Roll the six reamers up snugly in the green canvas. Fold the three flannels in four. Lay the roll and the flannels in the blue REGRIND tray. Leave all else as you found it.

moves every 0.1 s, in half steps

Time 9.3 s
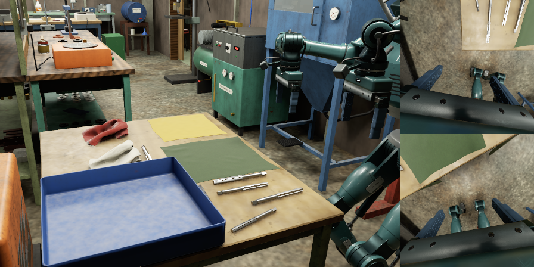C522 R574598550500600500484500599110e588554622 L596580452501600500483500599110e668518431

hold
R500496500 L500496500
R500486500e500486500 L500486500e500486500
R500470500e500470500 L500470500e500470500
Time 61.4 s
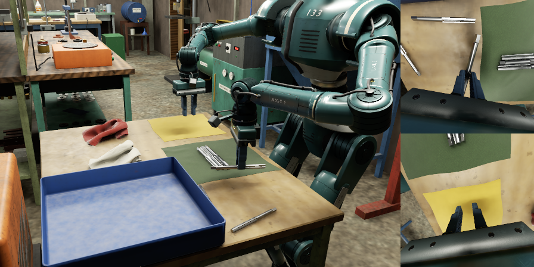C522 R491613570500600500408500461024e507549642 L530620477500600500492500600013e589563433

L485498541500538500500
L485500541500536500500
L484500539500536500500
L484500539500536500500
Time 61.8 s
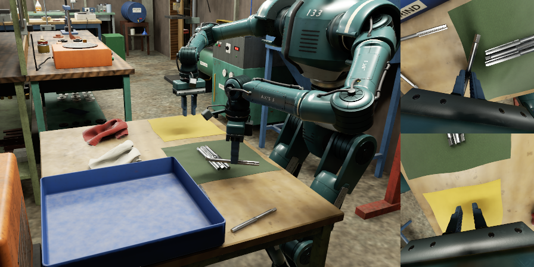C522 R491613570500600500408500461024e507549642 L527620486500600500520500598013e582564437

L484500539500536500500
L486500538500536500500
L486500538500536500500
L484498539501536502500
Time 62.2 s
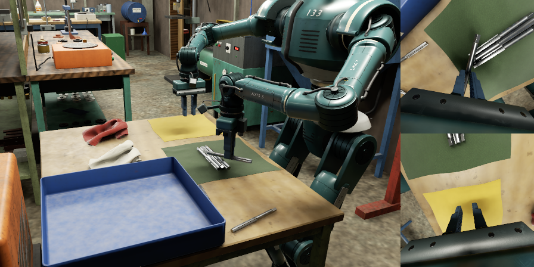C522 R491613570500600500408500461024e507549642 L524620493501600500542500591013e575564441

L484498539501536502500
L484500539500536500500
L485500541500536500500
L484500539500536500500
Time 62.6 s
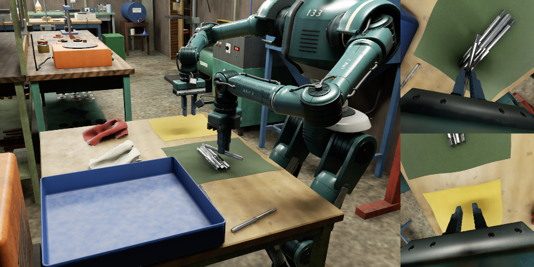C522 R491613570500600500408500461024e507549642 L520620503500600500567500574013e569564447

L484500539500538500500
L484500539500536500500
L486500538500534500500
L487502536500534500500
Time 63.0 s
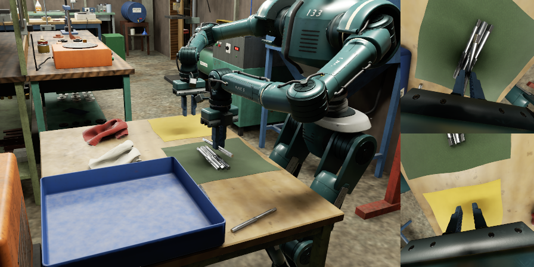C522 R491613570500600500408500461024e507549642 L516621511500600500585500553013e562563453

L489512528500526500500
L492520520501518502500
L496526511501510502500
L500524504500504500500
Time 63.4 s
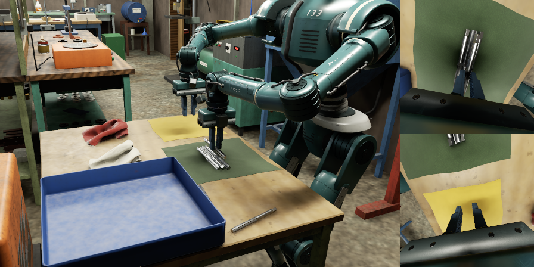C522 R491613570500600500408500461024e507549642 L515625515500600500592500540013e560564457

L499516503
L500508500
hold
hold
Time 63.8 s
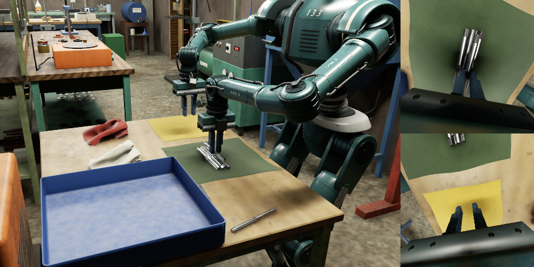C522 R491613570500600500408500461024e507549642 L515627515500600500592500540013e560566457

hold
L500502500
L501504502
L501506502
L499506503
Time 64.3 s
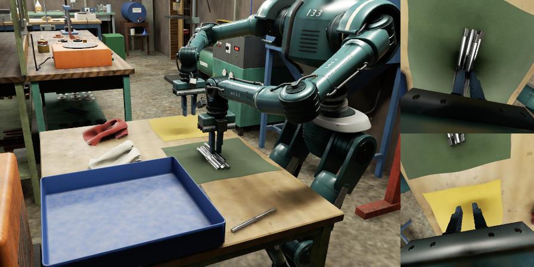C522 R491613570500600500408500461024e507549642 L515628516500600500592500540013e560566458

L501506502
L501504502
L500502500
hold
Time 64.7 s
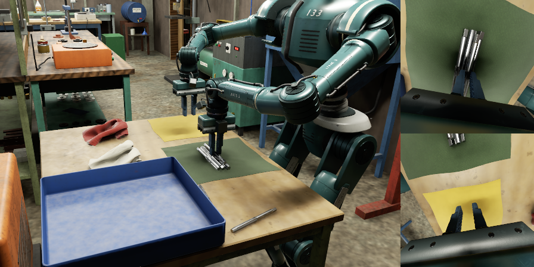C522 R491613570500600500408500461024e507549642 L515629516500600500592500540013e560566458

hold
L500500500500500500510
L500500500500500500506
hold
hold
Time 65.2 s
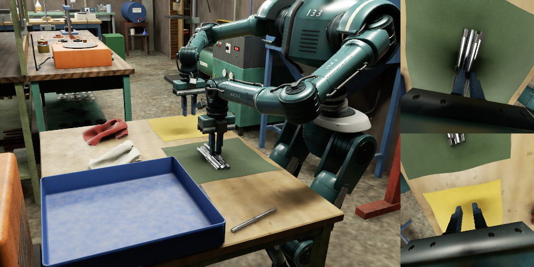C522 R491613570500600500408500461024e507549642 L515629516500600500592500540013e560566458

hold
hold
hold
hold
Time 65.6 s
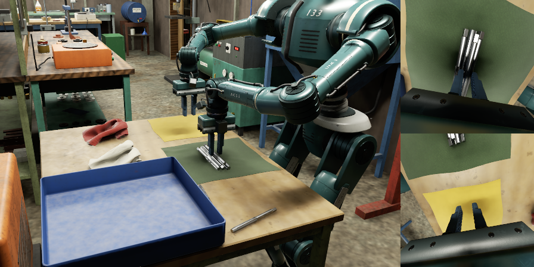C522 R491613570500600500408500461024e507549642 L515629516500600500592500540019e560566458

hold
hold
hold
hold
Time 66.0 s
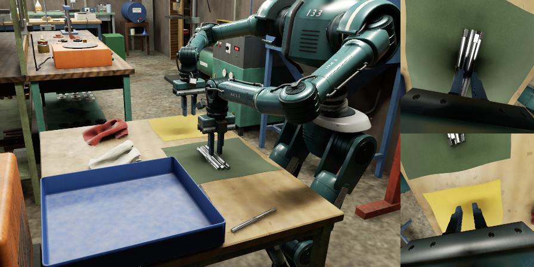C522 R491613570500600500408500461024e507549642 L515629516500600500592500540019e560566458

hold
L500498500
L500494500
L499480498e495484494
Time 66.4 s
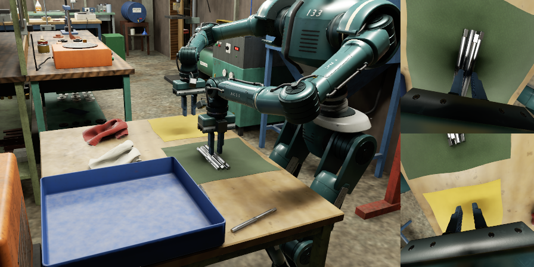C522 R491613570500600500408500461024e507549642 L515628516500600500592500540019e560566458

L501468497
L502464490500494500500
L504466480500488500500
L507476465500480500500
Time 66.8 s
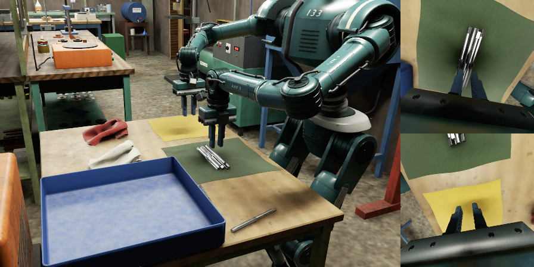C522 R491613570500600500408500461024e507549642 L515620513500600500589500545019e560562455

L511488454500472500500
L511498445500466500500
L511500441500464500500
L512502440499464498500
